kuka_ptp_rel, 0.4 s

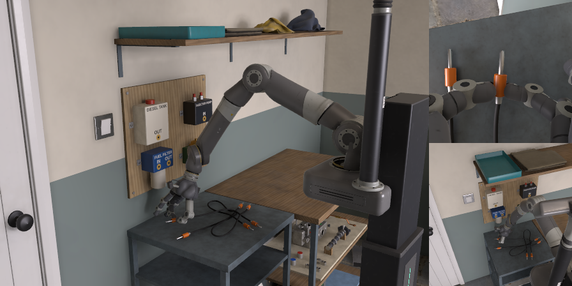R joints -9 58 8 90 30 28 -19, 663 258 841, 11 39 -91, 98 -17 5, 8, tips 0 -18 156, 30 93 177, 0 14 160, -30 99 175. Torso joints 847. Camera -529 1396 1600, 63 -73 -26, -76 -65 -1

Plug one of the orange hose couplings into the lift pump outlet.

PTP_REL {A1 2.17, A2 -1.82, A3 -1.16, A4 2.27, A5 0.71, A6 6.00, A7 3.22}
GRIP(0.0)
SET_index({index_x 0.0, index_y 1.1, index_z -0.1})
SET_ring({ring_x 0.0, ring_y -3.7, ring_z 1.6})
